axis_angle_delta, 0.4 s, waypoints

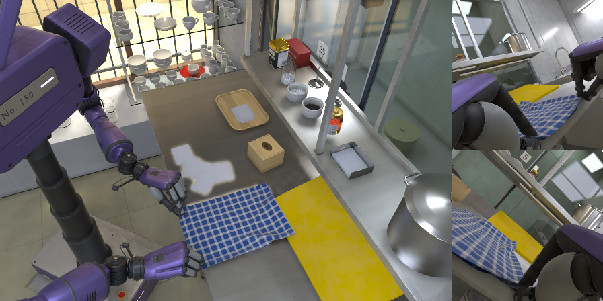R 750 -33 21, 53 36 -77, 58 52 63, 0, tips 27 65 219, 29 91 220, 11 76 120, -17 70 107, -38 70 97. L 551 165 22, 65 -20 -73, -76 -12 -64, 0, tips 27 -65 218, 29 -91 220, 11 -76 114, -17 -71 102, -37 -71 92. Camera 1171 -641 1476, -29 62 -73, 91 42 -1

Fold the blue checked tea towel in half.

right position: 0.3 0.3 2.7; rotation: -0.73 0.62 0.28 0.1; thumb: 0.1 1.8 -0.5; index: 0.2 -1.4 -0.4; middle: 0.0 0.1 -0.8; ring: 0.0 0.1 -0.6; little: 0.0 0.2 -0.6
left position: 0.4 0.4 2.7; gripper: 0.0; thumb: 0.1 -1.5 -0.5; index: 0.3 1.4 -0.4; middle: 0.0 -0.4 -0.5; ring: -0.1 -0.4 -0.5; little: 0.0 -0.2 -0.3
